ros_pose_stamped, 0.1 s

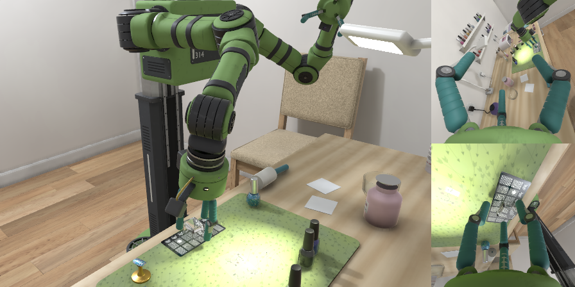R 455 -399 38, -20 4 -98, -65 -76 10, 53. L 443 90 393, 27 -95 -16, -95 -23 -20, 102. Camera 855 -799 433, -61 69 -38, 75 66 -1
right_pose: {position: {x: 0.4555, y: -0.3993, z: 0.0383}, orientation: {x: 0.932, y: -0.349, z: -0.101, w: 0.016}}
right_gripper: {position: 0.0527}
left_pose: {position: {x: 0.4429, y: 0.0903, z: 0.3927}, orientation: {x: 0.557, y: -0.519, z: 0.554, w: 0.337}}
left_gripper: {position: 0.1020}

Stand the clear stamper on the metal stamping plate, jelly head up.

right_pose: {position: {x: 0.4555, y: -0.3993, z: 0.0833}, orientation: {x: 0.932, y: -0.349, z: -0.100, w: 0.016}}
left_pose: {position: {x: 0.4428, y: 0.0905, z: 0.3927}, orientation: {x: 0.557, y: -0.519, z: 0.554, w: 0.337}}
